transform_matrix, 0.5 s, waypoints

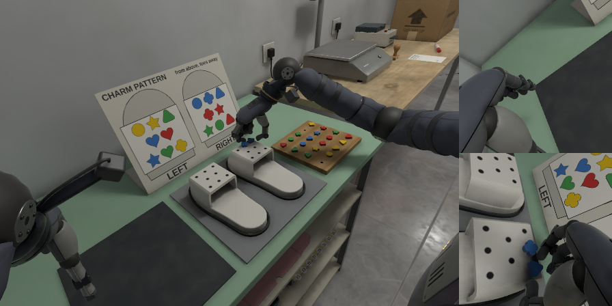R 611 -141 74, 1 2 -100, 55 83 2, 16, tips 17 25 107, 17 69 108, 6 44 69, -10 42 60, -22 41 55. L 482 356 174, 0 0 -100, -100 -2 0, 96, tips 15 12 123, 21 -103 125, 4 -106 126, -13 -107 121, -28 -104 102. Camera 158 303 491, 64 -50 -58, -67 -74 -10
right matrix: -0.832 0.555 0.013 0.611 0.555 0.832 0.019 -0.141 0.000 0.024 -1.000 0.074; gripper: 0.016; thumb: 0.017 0.025 0.107; index: 0.017 0.069 0.108; middle: 0.006 0.044 0.069; ring: -0.010 0.042 0.060; little: -0.022 0.041 0.055
left matrix: 0.016 -1.000 -0.001 0.482 -1.000 -0.016 -0.002 0.356 0.002 0.002 -1.000 0.174; gripper: 0.096; thumb: 0.015 0.012 0.123; index: 0.021 -0.103 0.125; middle: 0.004 -0.106 0.126; ring: -0.013 -0.107 0.121; little: -0.028 -0.104 0.102

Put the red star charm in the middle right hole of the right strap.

right matrix: -0.832 0.555 0.013 0.611 0.555 0.832 0.020 -0.141 0.000 0.024 -1.000 0.079; index: 0.017 0.069 0.107; middle: 0.006 0.044 0.074; ring: -0.010 0.042 0.063; little: -0.021 0.039 0.058
left matrix: 0.016 -1.000 -0.001 0.482 -1.000 -0.016 -0.002 0.356 0.002 0.002 -1.000 0.175; index: 0.021 -0.105 0.125; middle: 0.004 -0.107 0.126
